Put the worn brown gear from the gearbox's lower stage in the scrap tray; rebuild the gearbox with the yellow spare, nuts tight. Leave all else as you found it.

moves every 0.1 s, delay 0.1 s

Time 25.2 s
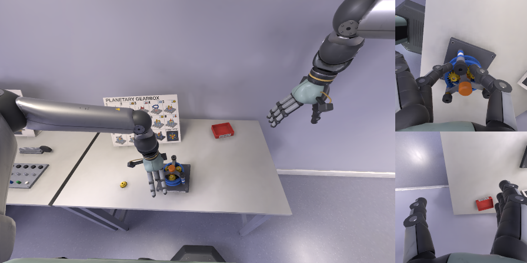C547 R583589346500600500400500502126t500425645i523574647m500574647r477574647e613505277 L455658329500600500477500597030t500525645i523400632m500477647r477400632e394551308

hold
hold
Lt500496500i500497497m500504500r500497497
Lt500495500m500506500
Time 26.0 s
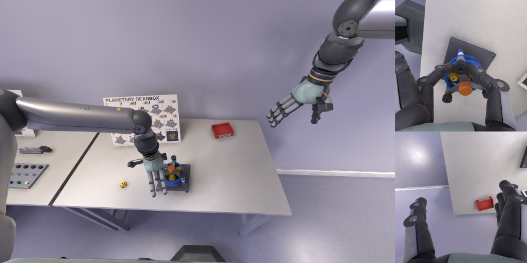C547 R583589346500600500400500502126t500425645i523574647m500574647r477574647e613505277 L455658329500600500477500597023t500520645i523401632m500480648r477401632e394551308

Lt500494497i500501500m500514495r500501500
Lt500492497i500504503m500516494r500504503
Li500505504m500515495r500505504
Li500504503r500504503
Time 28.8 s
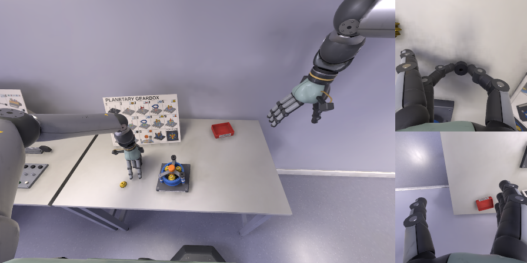C547 R583589345500600500400500502126t500425645i523574647m500574647r477574647e613505277 L418683358500600500494500600020t500520645i523413642m500482647r477413642e391563306

Lt500501500i500499500m500501500r500499500
Lm500499500
Lt500501500
Lt500501500m500499500
Lt500501500m500499500
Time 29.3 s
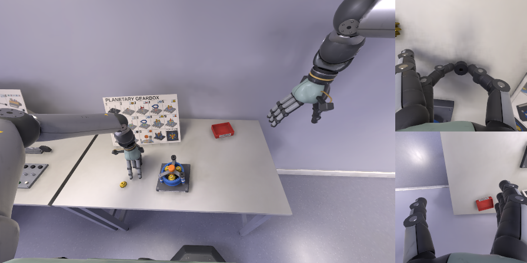C547 R583589345500600500400500502126t500425645i523574647m500574647r477574647e613505277 L418683358500600500494500600024t500522645i523413641m500480647r477413641e391563305

Lt500505500i500501501m500495500r500501501
hold
Lt500503500i500495497m500497500r500495497
Li500492494r500492494
L500493498t500501500i500490493r500490493
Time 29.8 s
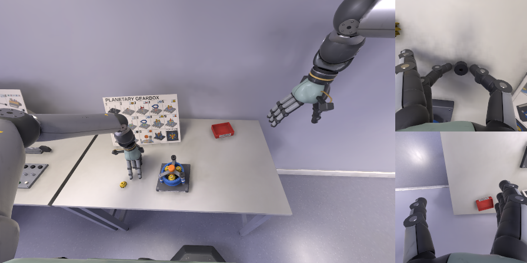C547 R583589345500600500400500502126t500425645i523574647m500574647r477574647e613505277 L418683358500600500494500600032t500525645i523411640m500476647r477411640e391563305

L500483498i500494495r500494495
L503470498500501500500i500489491r500489491e497481500
L510460495
L520457490500503500500
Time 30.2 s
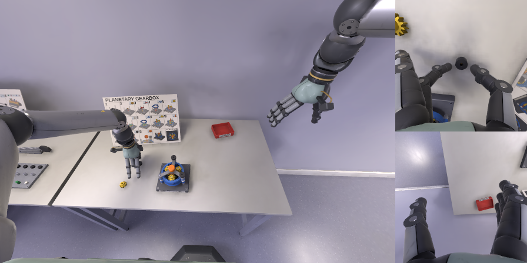C547 R583589345500600500400500502126t500425645i523574647m500574647r477574647e613505277 L419673357500600500495500600033t500526645i523405635m500476647r477405635e389555304

L530464484500504500500i500494494r500494494
L536469482499505500500i500496496r500496496
L539471482499505500500
L541474481499505500500i500498498r500498498
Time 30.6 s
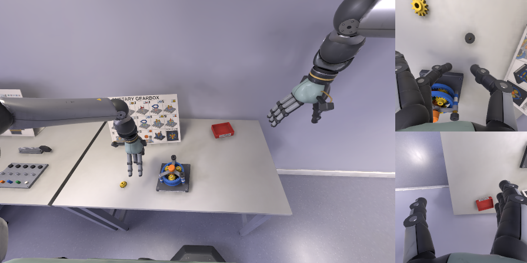C547 R583589345500600500400500502126t500425645i523574647m500574647r477574647e613505277 L432658351500600500501500600033t500526645i523401632m500476647r477401632e389548304

L542478479500506500500e515487509
L544483479500506500500e520489512
L545490478499506500500i500498498r500498498e523494514
L546496478499506500500
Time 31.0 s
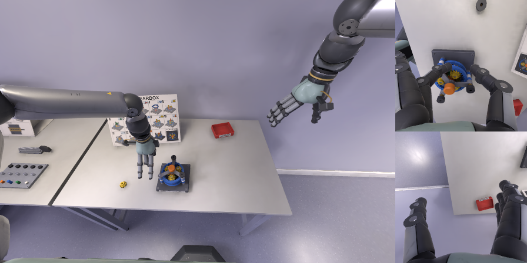C547 R583589345500600500400500502126t500425645i523574647m500574647r477574647e613505277 L451650342500600500509500600033t500526645i523402633m500476647r477402633e396543308

L548499478500506499500
L546499478500506499500i500495495r500495495
L543499478500506500500
L535500482500505500500i500494495r500494495
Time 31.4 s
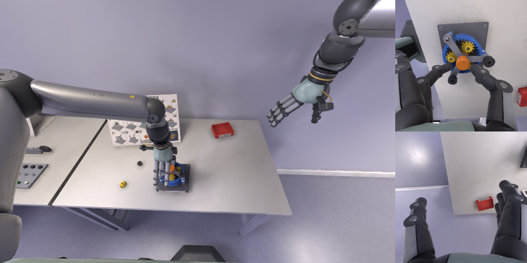C547 R583589345500600500400500502126t500425645i523574647m500574647r477574647e612505277 L471649333500600500518500598033t500526645i523403634m500476647r477403634e409544315

L526502486500504500500
L516506492i500497498r500497498e518503506
L507512496500501499500i500498498r500498498
L502517498
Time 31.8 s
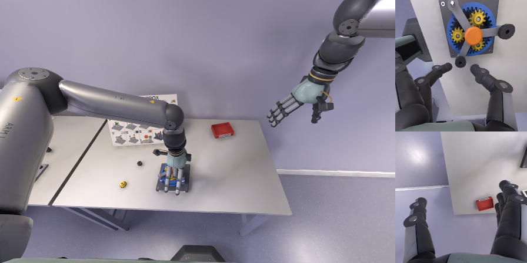C547 R583589346500600500400500502126t500425645i523574647m500574647r477574647e612505277 L481652328500600500523500597033t500526645i523399631m500476647r477399631e416547318

L499519498
L499514499i500499499r500499499
L499506499
hold
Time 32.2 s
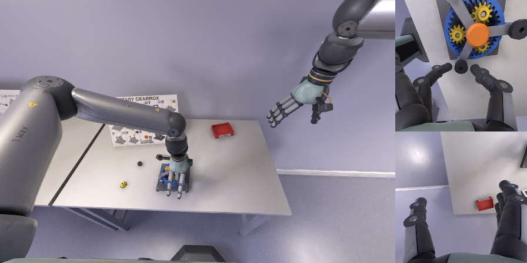C547 R583590345500600500400500502126t500425645i523574647m500574647r477574647e613505277 L481659328500600500523500597033t500526645i523398630m500476647r477398630e418551318

hold
hold
L491499512t500498500m500503499
L485499521t500495499i500503502m500508498r500503502
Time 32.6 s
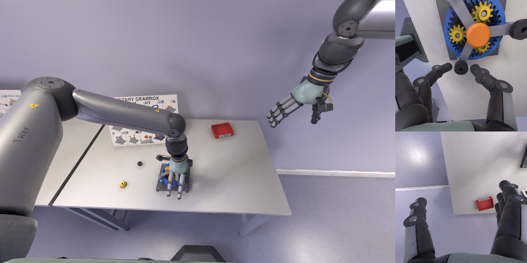C547 R583590345500600500400500502126t500425645i523574647m500574647r477574647e612505277 L480659330500600500523500597033t500526645i523398629m500476647r477398629e416551318

L496500506t500499499i500499500m500503499r500499500
L512500488t500496499i500501501m500508498r500501501
L525499489t500501500i500498498m500499500r500498498
L531498497t500501501i500499499m500498501r500499499
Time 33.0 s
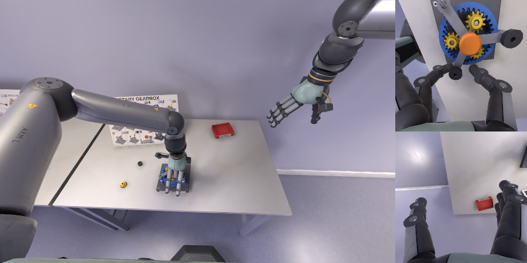C547 R583589345500600500400500502126t500425645i523574647m500574647r477574647e614505277 L483659330500600500524500597031t500523644i523398630m500474647r477398630e420551318

L518498486
L498500470m500505500e495498499
L484500483500500500500e488496497
L478499506m500501500e484499496
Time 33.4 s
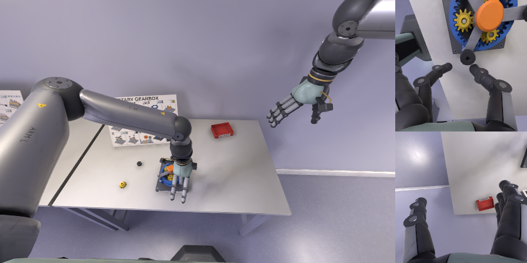C547 R583590345500600500400500502126t500425645i523574647m500574647r477574647e612505277 L483659324500600500524500597030t500525645i523398629m500477647r477398629e419551319

L474499507e479500494
Re497500503 L472500499e478498493
L486499511t500497499
L503498528t500497499
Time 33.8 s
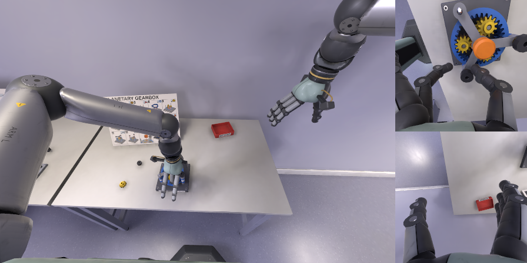C547 R583589346500600500400500502126t500425645i523574647m500574647r477574647e613504277 L476658328500600500524500597031t500526645i523398629m500477647r477398629e413549316

L514500513
L520499492
L524499490
L526498498m500502499
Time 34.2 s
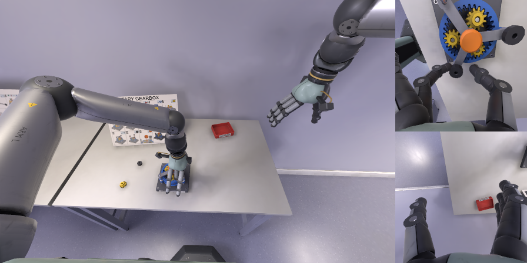C547 R583589345500600500400500502126t500425645i523574647m500574647r477574647e612505277 L483658330500600500524500597034t500524645i523398629m500473648r477398629e420550318

L514499485
L497500470m500504499
L484500485m500501500
L479499507e485495496
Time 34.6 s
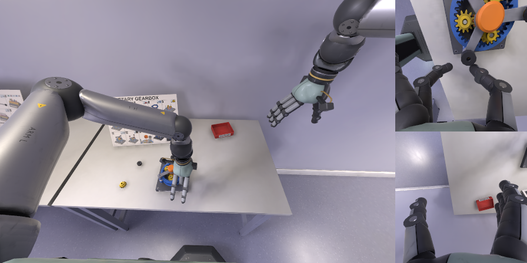C547 R583589345500600500400500502126t500425645i523574647m500574647r477574647e612505277 L484658324500600500524500597029t500524645i523398629m500477646r477398629e419551319

L473499508
L471499499t500498500
L484500511
L502499528t500496499
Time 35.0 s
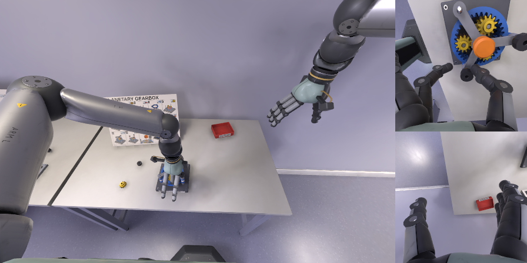C547 R583589345500600500400500502126t500425645i523574647m500574647r477574647e612504277 L476658328500600500524500597031t500526645i523398629m500477647r477398629e413549316

L514499515t500499500
L520499491
L524499491
L527499498
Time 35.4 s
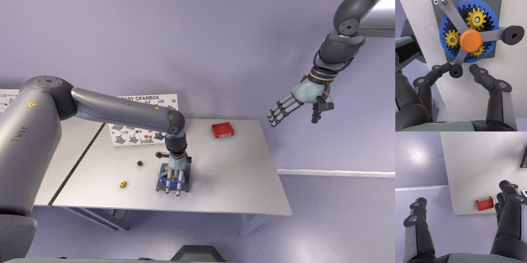C547 R583589345500600500400500502126t500425645i523574647m500574647r477574647e612505277 L483658330500600500524500597034t500525645i523398629m500473647r477398629e420550319

L513499485m500505499
L496499470e493498499
L484499485m500501500
L479499507
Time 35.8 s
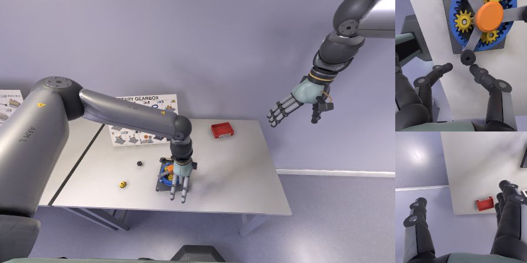C547 R583590345500600500400500502126t500425645i523574647m500574647r477574647e612505277 L484659324500600500524500597030t500525645i523398629m500477647r477398629e419551319

L473500507
L471500499t500498499
L485500512
L501499528t500496499
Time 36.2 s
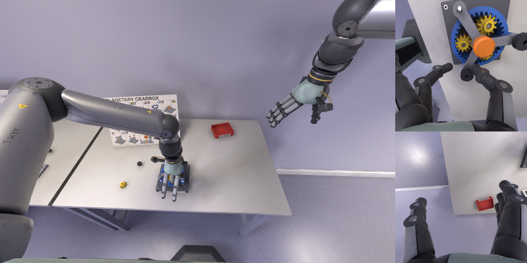C547 R583589345500600500400500502126t500425645i523574647m500574647r477574647e613505277 L476659328500600500524500597031t500526645i523398629m500477647r477398629e413550316

L514499513t500499500
L520499490
L524499491
L526498499
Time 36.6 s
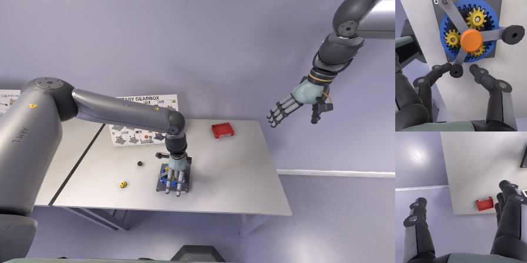C547 R583590345500600500400500502126t500425645i523574647m500574647r477574647e612505277 L483659330500600500524500597034t500525645i523398629m500473648r477398629e419551318

L514499486m500504499e511499503
L496500470m500505499
L484499484m500501500
L479499506
